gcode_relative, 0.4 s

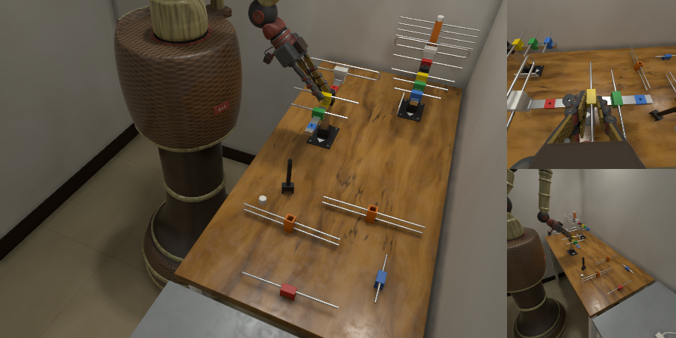R 396 226 200, 63 25 -73, 36 -93 0, 19. Base. Camera 1010 -637 851, -53 51 -68, 69 72 0

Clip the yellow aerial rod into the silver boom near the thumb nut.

G91 G1 X-1.8 Y-0.2 Z-0.3 A-0.2 B-0.1 C0.0 S8.7
